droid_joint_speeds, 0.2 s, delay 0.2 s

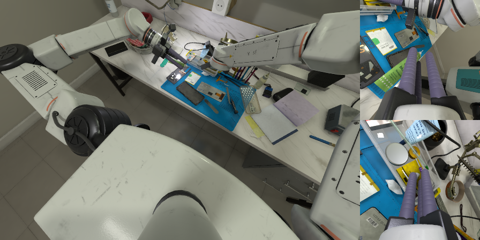R joints 122 -9 44 89 63 33 -1, 684 194 46, 61 31 -73, 69 26 68, 14. L joints 115 94 63 118 126 69 -19, 491 276 154, 17 -87 -46, -20 -49 85, 24. Torso joints 583. Camera 103 36 566, 32 21 -92, 55 -83 0

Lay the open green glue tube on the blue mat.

[0.20, 0.10, 0.07, 0.23, 0.04, 0.05, 0.00, 0.88, 0.00, 0.00, 0.00, 0.00, 0.00, 0.00, 0.00, 0.89, 0.000]
